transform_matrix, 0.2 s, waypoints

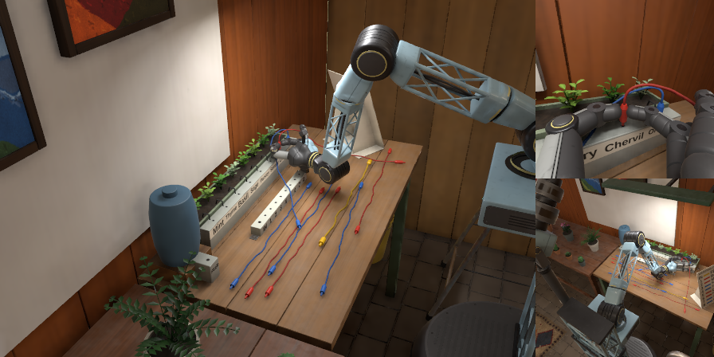R 898 -97 906, 92 -40 -2, -40 -92 1, 6, tips 0 -17 158, 30 116 164, 0 13 160, -30 115 164. Base. Camera 168 1403 1750, 40 -76 -51, -90 -44 -3
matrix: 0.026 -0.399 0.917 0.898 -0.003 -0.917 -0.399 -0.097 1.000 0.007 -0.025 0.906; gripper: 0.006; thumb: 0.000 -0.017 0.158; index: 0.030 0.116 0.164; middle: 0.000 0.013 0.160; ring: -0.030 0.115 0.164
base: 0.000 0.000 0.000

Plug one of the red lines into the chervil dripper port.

matrix: 0.026 -0.398 0.917 0.898 -0.003 -0.917 -0.398 -0.097 1.000 0.008 -0.025 0.902; gripper: 0.000; thumb: 0.000 -0.013 0.157; middle: 0.000 0.007 0.158; ring: -0.030 0.115 0.165
